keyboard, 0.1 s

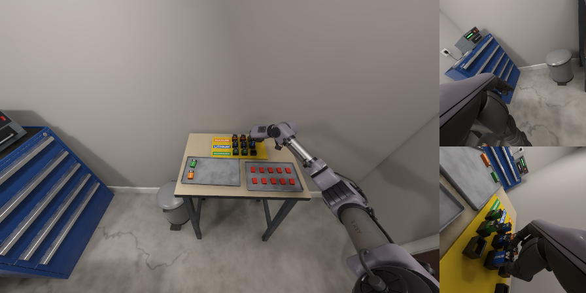R 191 586 645, -2 87 50, -97 -14 21, 9, tips 13 30 124, 22 63 125, 5 45 63, -12 43 56, -28 40 51. L -394 664 -89, 0 100 0, 66 0 -75, 96, tips 15 12 123, 26 -105 124, 5 -106 125, -16 -106 122, -40 -102 103. Base. Head -41 45. Camera 655, 0 70 71, 100 0 0

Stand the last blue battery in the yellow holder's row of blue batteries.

R> x9 thumb -3 -9 2 index 1 10 3
